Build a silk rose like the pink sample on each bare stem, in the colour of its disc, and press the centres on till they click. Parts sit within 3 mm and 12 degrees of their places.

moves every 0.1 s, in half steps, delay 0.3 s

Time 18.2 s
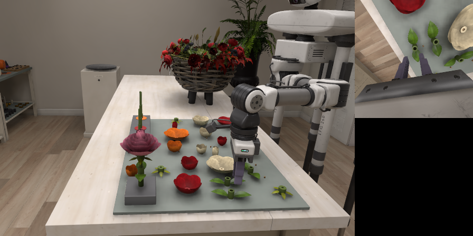C520 R546605414500600500510500599028e624550459

hold
R499502502
R494506505
R490514507
R487528511
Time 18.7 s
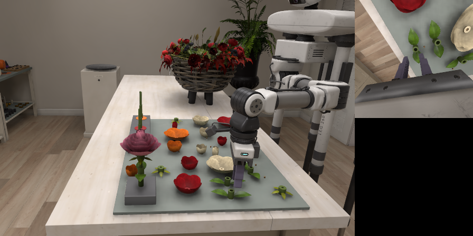C520 R546605414500600500510500599028e625551459

R490538510
R494534505
R497524500
R500514500
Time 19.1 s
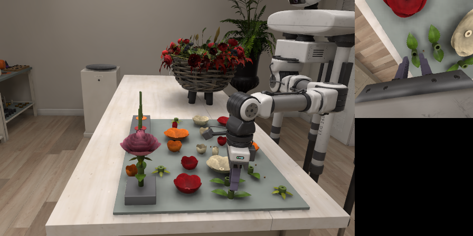C520 R544611416500600500510500599028e624554458

R500508500
Re502492501
hold
hold
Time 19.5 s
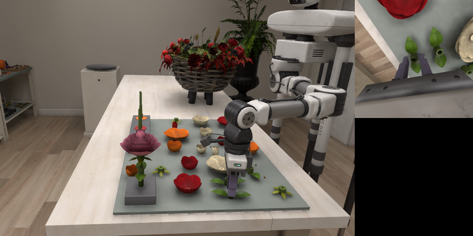C520 R543614416500600500510500599028e623556458

R500500500500502500497
R500500500500500500496
R500500500500500500500
hold
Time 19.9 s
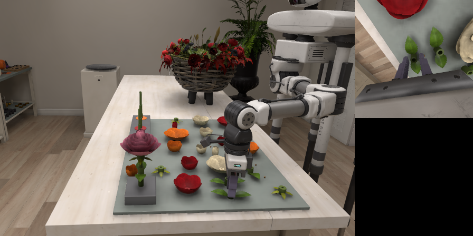C520 R543614416500600500511500599028e623555458

hold
R500500500500500500497
hold
R500500500500500500497
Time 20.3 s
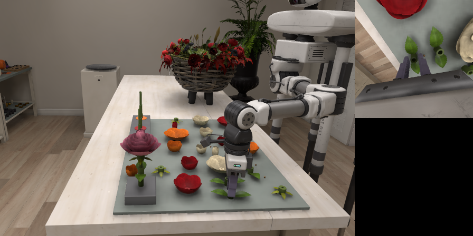C520 R543614416500600500511500599024e623555458

hold
R500500500500500500497
hold
hold
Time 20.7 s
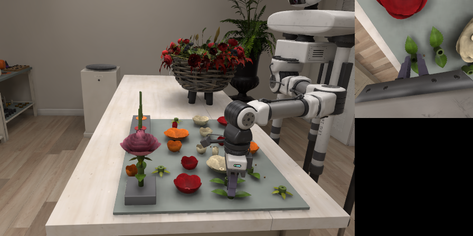C520 R543614416500600500511500599016e623555458

R500500500500500500496
R500500500500500500509
hold
hold
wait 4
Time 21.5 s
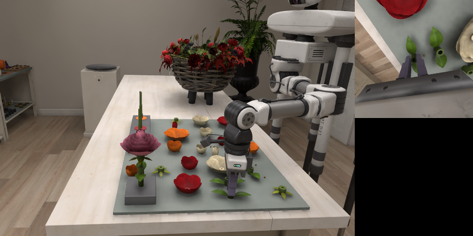C520 R543614416500600500511500599015e623555458

hold
R500482500
R498462506
R486444522500498500500
R473438540500496500500
R460436558500496500500e480462503
R452438569501496498500e475458507
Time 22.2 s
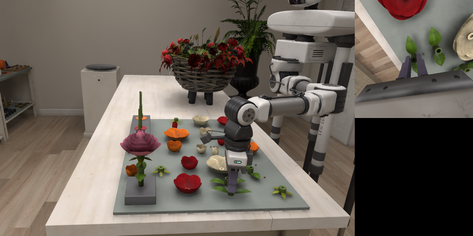C520 R543609417500600500510500599015e623552459

R449442574501496498500e468466506
R446448577500496500500e465472507
R445452579502496501500e464474509
R445454579502496501500e459474509
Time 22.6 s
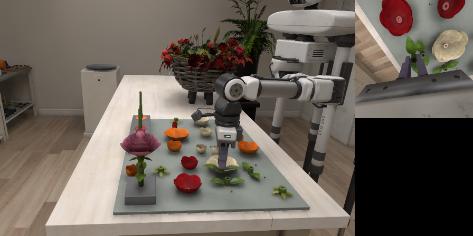C520 R534595430501600500507500600015e618544460

R445456579500496500500e455474511
R445456579500496500500e452472515
R446458582500496500500e448476517
R444460583500496500500e443474520
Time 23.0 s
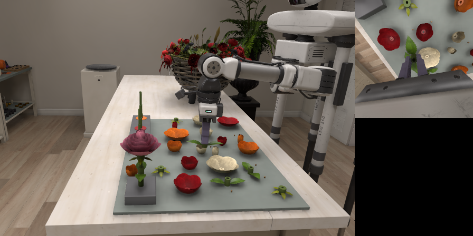C520 R521584449500600500504500600015e609538462

R443462582503496500500e444476523
R444462580502496501500
R443464582500496500500
R443464582500496500500e435478535
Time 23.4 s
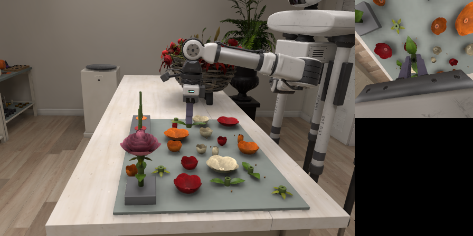C520 R510576464500600500501500600015e598533466

R442464584500496500500e436476540
R444466583500496500500e437480543
R444468583500496500500e436482547
R442470584502496501500e435484552
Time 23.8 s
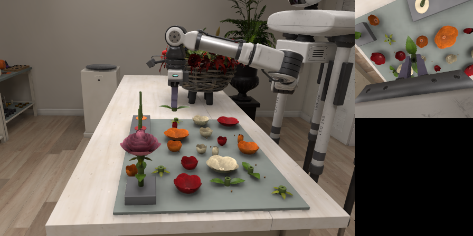C520 R498568481501600500498500600015e584528473

R442470584502496501500e434486556
R443470585500496500500e435488562
R443472585e435490569
R440476585499496502500e436492575
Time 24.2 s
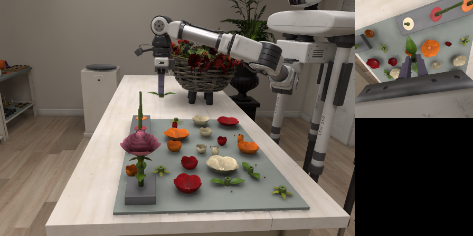C520 R484560502501600500495500600015e569525484

R442482584e440494580
R445486579500496500500e444498583
R456496564
R469506546
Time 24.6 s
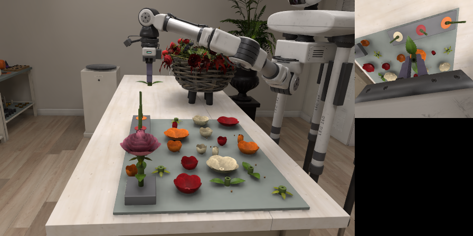C520 R471555520501600500492500600015e555523500

R482518524
R493524510500498503500
hold
R501506498500500500500
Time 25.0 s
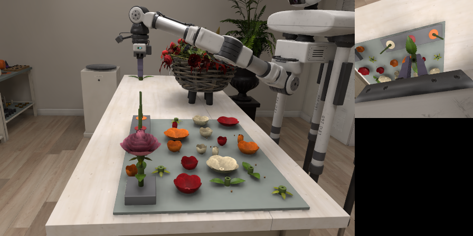C520 R464556531501600500491500600015e548524512

hold
hold
hold
R502504487
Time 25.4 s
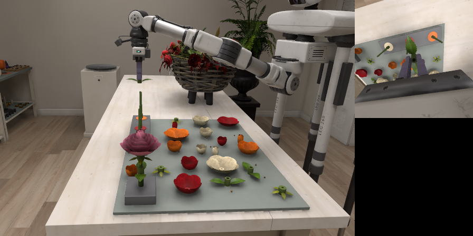C520 R464558531500600500490500599015e548525510

R505508476
R506516472
R504524474
R503526482
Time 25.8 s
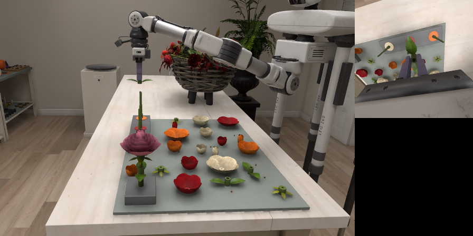C520 R465559528500600500490500599015e549526508

R502524494e507504488
R502520501
R502520501
R500534500
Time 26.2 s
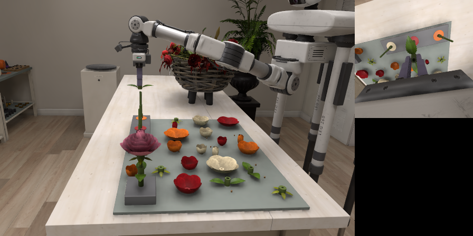C520 R465565525500600500490500599015e550528504

R498548499
R500556500
R500552500
R500536500
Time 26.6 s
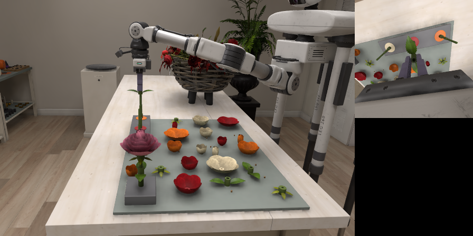C520 R465571525500600500490500599015e551531502

R500518500e504502495
R500506500
hold
hold
